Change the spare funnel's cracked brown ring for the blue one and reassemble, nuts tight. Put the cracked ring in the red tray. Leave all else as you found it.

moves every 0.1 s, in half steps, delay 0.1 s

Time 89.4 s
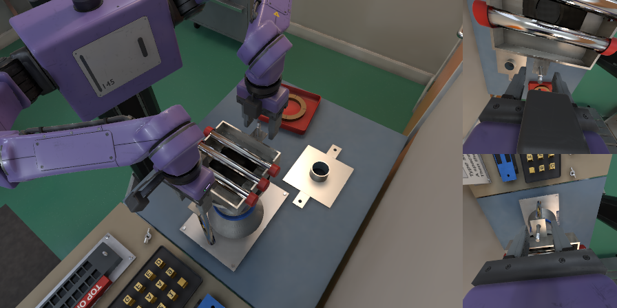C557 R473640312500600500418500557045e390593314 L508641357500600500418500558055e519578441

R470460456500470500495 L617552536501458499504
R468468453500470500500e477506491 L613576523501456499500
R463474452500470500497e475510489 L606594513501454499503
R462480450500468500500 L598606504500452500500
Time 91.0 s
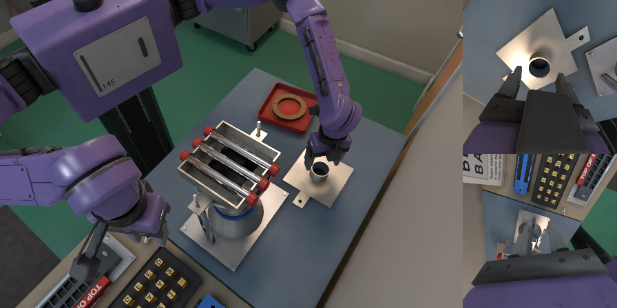C557 R458628291500600500401500515034e379595310 L553692362500600500402500483071e527603435

hold
hold
hold
hold
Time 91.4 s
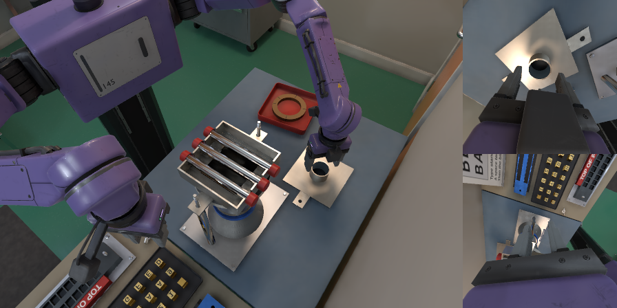C557 R458628291500600500401500515034e379595310 L553693362500600500402500483071e527603435

hold
hold
R501500499 L501500499
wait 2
L500500497
hold
R500500500
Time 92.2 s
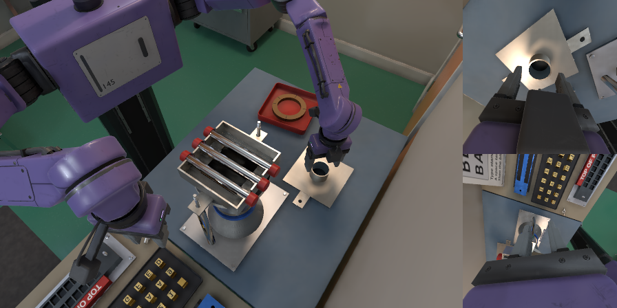C557 R458628291500600500401500515034e379595310 L553693362500600500402500483071e527603434

L500500500
L500504500
L500520500
L501538499
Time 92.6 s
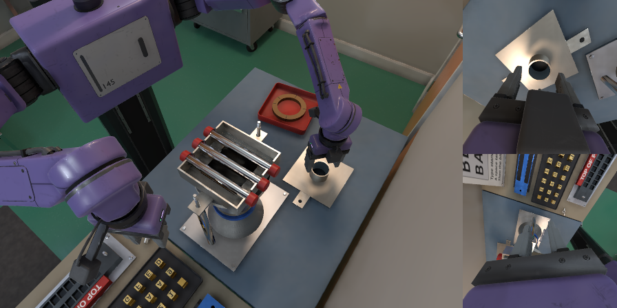C557 R458628291500600500401500515034e379595310 L553693362500600500402500483071e527603434

L501548499e501530487
L501550499e503534492
L500540500e503528494
L500528500e500516494
